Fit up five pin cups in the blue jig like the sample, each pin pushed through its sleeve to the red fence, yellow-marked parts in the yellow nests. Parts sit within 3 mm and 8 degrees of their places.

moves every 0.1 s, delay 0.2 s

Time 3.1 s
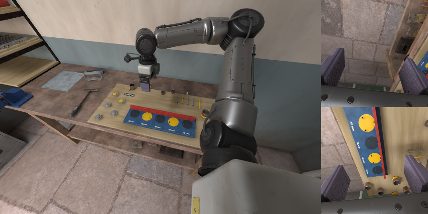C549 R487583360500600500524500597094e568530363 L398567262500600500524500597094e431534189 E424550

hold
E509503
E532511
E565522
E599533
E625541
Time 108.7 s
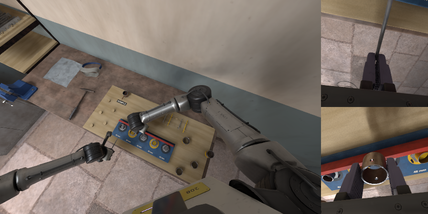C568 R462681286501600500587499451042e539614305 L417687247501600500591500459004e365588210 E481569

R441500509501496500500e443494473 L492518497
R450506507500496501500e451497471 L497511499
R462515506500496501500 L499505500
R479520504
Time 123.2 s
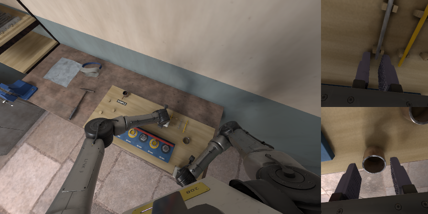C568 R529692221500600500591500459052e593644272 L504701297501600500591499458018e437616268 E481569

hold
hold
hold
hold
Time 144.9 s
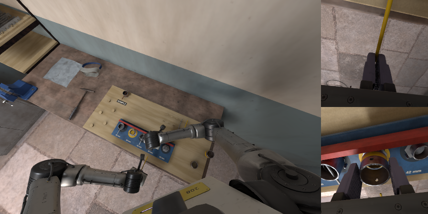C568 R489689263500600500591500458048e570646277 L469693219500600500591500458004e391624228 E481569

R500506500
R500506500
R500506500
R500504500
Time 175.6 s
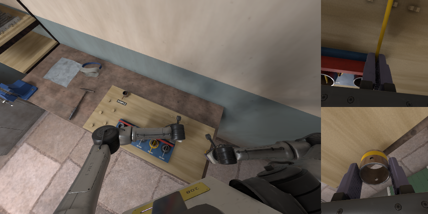C568 R572684248500600500587500550048e645609252 L515685270501600501591500458004e431624261 E481569

R436493517500514500500 L435500474
R437494518500514500500 L435501475
R437495517501514500500 L435501475
R437498517501514500500e432543507 L435501474e444479462
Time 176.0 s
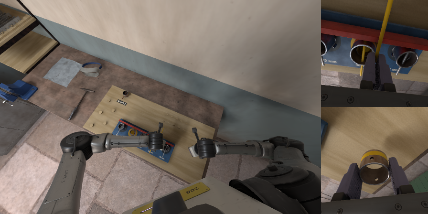C568 R545681255500600500595500532048e624635251 L488685259500600501591500458004e405620250 E481569

R437500517500514500500e431535508 L436500474e447474460
R436500518500514500500e430528507 L436500476
R436499517500514500500 L437500475
R437500516501514500500 L437500474
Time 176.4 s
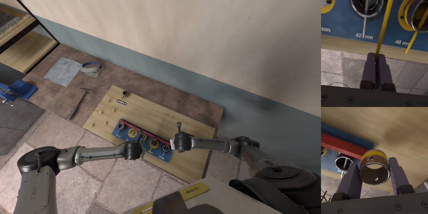C568 R519680263500600500599500511048e595651254 L461685249500600501591500458004e382610232 E481569

R438500517501514500500 L444504478
R437500517500514501500 L456512483
R438499518500514501500 L472518490e492492481
R438499518501513500500 L487519494
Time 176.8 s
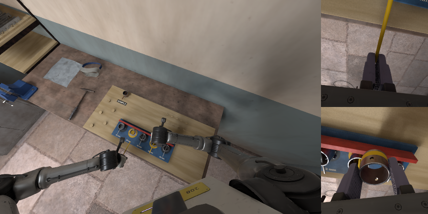C568 R492680270501600500600499491048e566656255 L436686239500600500591500458004e369599212 E481569

R439500518501513500500e439489507 L496514499
R439500517501513501500e442485507 L499507500
R447505515500512501500e451484505
R460513511500511501500e465485508 L500500500
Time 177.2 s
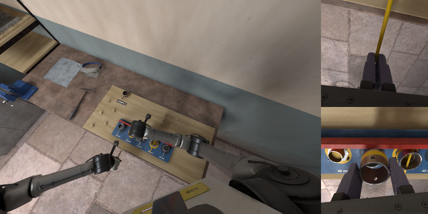C568 R466680277501600500596499472047e540651258 L430693237500600500591500458004e369600210 E481569

R476519508501508500500e481489510
R490519504501504500500e493495506
R497514502500502501500
R500507500
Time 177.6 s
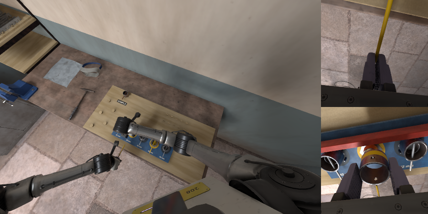C568 R451685281501600500591499459047e529646260 L430693237500600500591500458004e369600210 E481569

hold
hold
hold
R500503500500498500500
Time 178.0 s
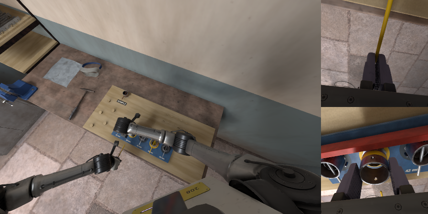C568 R451688281500600500591500458047e530647260 L430693237500600500591500458004e369600210 E481569

R500505500500496500500
R500506500500496500500
R500505500500496500500
R500505500500496500500
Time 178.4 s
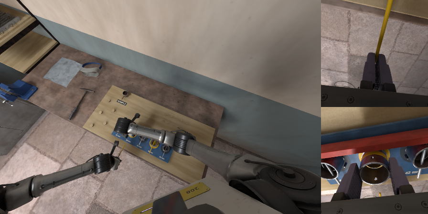C568 R451689281500600500592500462047e530647260 L430693237500600500591500458004e369600210 E481569

R500505500
R500506500
R500506500
R500504500
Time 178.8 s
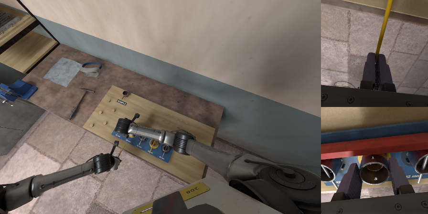C568 R451692281500600500594500465047e530647260 L430693237500600500591500458004e369600210 E481569

hold
hold
R500500500
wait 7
R500500500500500500510
R500500500500500500508
hold
hold
